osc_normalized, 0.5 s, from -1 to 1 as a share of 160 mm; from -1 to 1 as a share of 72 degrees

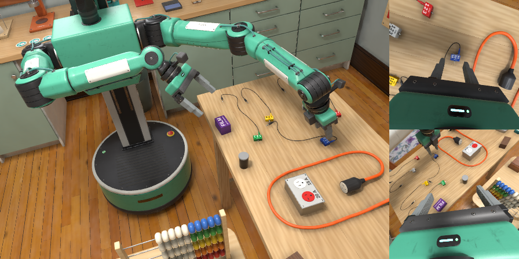R 602 308 214, 44 60 -67, 81 -59 0, 110. L 726 664 65, -3 31 -95, 100 7 0, 46. Camera 1390 142 856, -72 11 -69, 26 96 -12

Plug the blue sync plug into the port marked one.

[0.000, 0.000, 0.000, 0.000, 0.000, 0.000, -1.00, -0.019, -0.035, 0.251, -0.001, -0.001, 0.006, -1.00]
